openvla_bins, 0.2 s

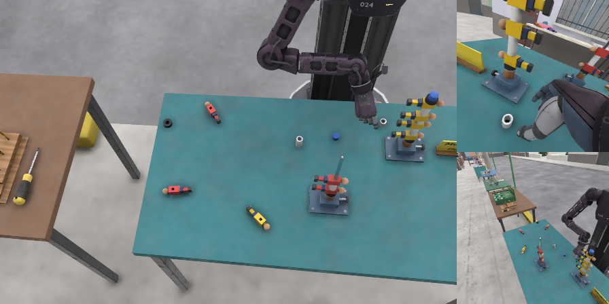R 481 -110 1513, 47 42 78, -7 89 -45, 35, tips 13 7 104, 12 72 105, 5 36 62, -8 34 55, -18 32 50. Base. Camera 1394, -8 -45 -89

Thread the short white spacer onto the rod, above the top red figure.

142 127 139 128 129 130 109 128 128 128 128 128 128 128 128 128 128 128 128 128 128 128 128 128 128
